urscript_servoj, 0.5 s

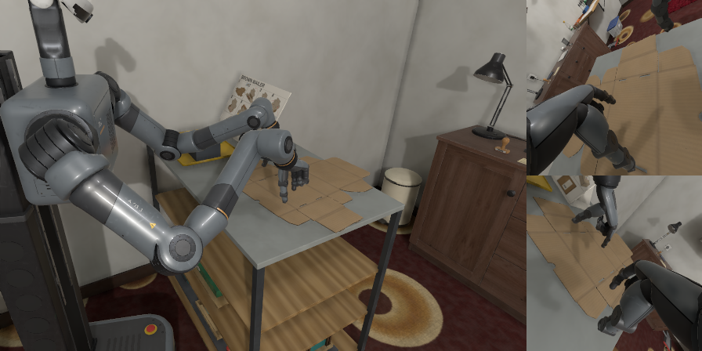R joints 39 27 -32 104 38 -77 5, 622 -41 931, 10 -3 -99, 72 70 5, 39, tips 17 5 124, 26 77 125, 6 44 75, -13 40 67. L joints 35 21 -16 93 25 -88 2, 653 185 898, -6 14 -99, -91 40 12, 70, tips 17 13 122, 29 -104 124, 6 -44 75, -13 -40 67. Torso joints 620. Base. Camera 307 -894 1447, 23 86 -46, 97 -23 5
servoj([0.6765, 0.4645, -0.5569, 1.8117, 0.6700, -1.3485, 0.0895]) # right
rq_move(152) # right
set_thumb([0.017, 0.005, 0.124]) # right
set_index([0.026, 0.077, 0.125]) # right
set_middle([0.006, 0.044, 0.075]) # right
set_ring([-0.013, 0.040, 0.067]) # right
servoj([0.6024, 0.3633, -0.2738, 1.6310, 0.4353, -1.5402, 0.0297]) # left
rq_move(69) # left
set_thumb([0.017, 0.013, 0.122]) # left
set_index([0.029, -0.104, 0.124]) # left
set_middle([0.006, -0.044, 0.075]) # left
set_ring([-0.013, -0.040, 0.067]) # left
set_torso([0.620])
set_base([0.000, 0.000, 0.0000])

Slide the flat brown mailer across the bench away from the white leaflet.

servoj([1.1117, 0.2436, -0.6749, 1.1119, 0.9258, -1.2535, -0.2773]) # right
rq_move(208) # right
set_thumb([0.017, 0.022, 0.124]) # right
set_index([0.026, 0.067, 0.125]) # right
servoj([0.7469, 0.4131, -0.2267, 1.4001, 0.5640, -1.4685, -0.1432]) # left
set_index([0.029, -0.105, 0.124]) # left
set_base([0.000, 0.000, -0.0001])
